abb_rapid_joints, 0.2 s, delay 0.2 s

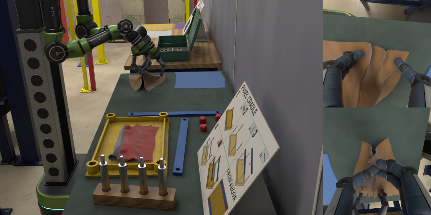R joints -25 -12 120 -16 -72 -155, 421 -96 92, 0 0 -100, -100 0 0, 0, tips 0 -6 142, 12 7 144, -12 7 144. L joints -25 -6 102 -18 -60 -151, 465 77 18, 0 0 -100, 100 1 0, 70, tips 0 44 147, 12 -35 147, -12 -51 148. Torso joints 717. Base. Camera 639 -1873 668, -6 91 -40, 100 5 -4
T_ROB_R: MoveAbsJ [-24.8,-11.6,119.9,-16.4,-71.9,-155.2], vmax, fine, tool0;
T_ROB_R: g_MoveTo 0.0;
T_ROB_R: Set_thumb [0.0,-5.7,141.6];
T_ROB_R: Set_index [11.5,6.8,144.0];
T_ROB_R: Set_middle [-11.5,6.6,144.3];
T_ROB_L: MoveAbsJ [-24.6,-5.7,101.9,-18.0,-60.2,-151.1], vmax, fine, tool0;
T_ROB_L: g_MoveTo 69.7;
T_ROB_L: Set_thumb [0.0,43.8,147.0];
T_ROB_L: Set_index [11.5,-35.1,146.8];
T_ROB_L: Set_middle [-11.5,-50.9,148.1];
Set_torso [716.9];
Set_base [0.0,0.0,0.0];

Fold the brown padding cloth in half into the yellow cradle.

T_ROB_R: MoveAbsJ [-24.8,-11.6,120.0,-16.4,-72.0,-155.3], vmax, fine, tool0;
T_ROB_R: Set_thumb [0.0,10.1,132.7];
T_ROB_R: Set_index [11.5,-5.7,138.0];
T_ROB_R: Set_middle [-11.5,-6.9,138.2];
T_ROB_L: MoveAbsJ [-24.6,-5.7,101.1,-17.9,-60.0,-151.0], vmax, fine, tool0;
T_ROB_L: g_MoveTo 45.3;
T_ROB_L: Set_thumb [0.0,36.2,145.2];
T_ROB_L: Set_index [11.5,-30.1,145.7];
T_ROB_L: Set_middle [-11.5,-36.2,145.9];
